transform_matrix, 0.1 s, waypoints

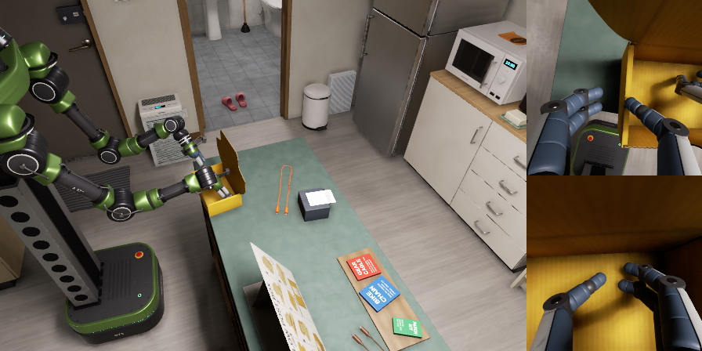R 695 -82 860, 43 8 -90, 23 -97 2, 20, tips 0 -20 144, 12 22 146, -12 12 142. L 615 74 926, 35 4 -93, 17 -99 2, 31, tips 0 24 144, 12 -24 146, -12 -24 147. Base. Camera 598 -1238 2064, 17 70 -69, 97 -25 -2
right matrix: 0.873 0.229 0.431 0.695 0.214 -0.973 0.082 -0.082 0.438 0.021 -0.899 0.860; gripper: 0.020; thumb: 0.000 -0.020 0.144; index: 0.012 0.022 0.146; middle: -0.012 0.012 0.142
left matrix: 0.920 0.170 0.354 0.615 0.165 -0.985 0.044 0.074 0.356 0.018 -0.934 0.926; gripper: 0.031; thumb: 0.000 0.024 0.144; index: 0.012 -0.024 0.146; middle: -0.012 -0.024 0.147
base: 0.000 0.000 0.000

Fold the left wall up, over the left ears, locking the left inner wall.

right matrix: 0.880 0.228 0.417 0.693 0.215 -0.973 0.078 -0.085 0.424 0.021 -0.905 0.930; gripper: 0.036; thumb: 0.000 -0.027 0.145; index: 0.012 0.026 0.147; middle: -0.012 0.026 0.147
left matrix: 0.924 0.173 0.342 0.615 0.162 -0.985 0.062 0.075 0.348 -0.002 -0.938 0.914; gripper: 0.041; thumb: 0.000 0.032 0.148; index: 0.012 -0.026 0.146; middle: -0.012 -0.026 0.147
base: 0.000 0.000 0.001
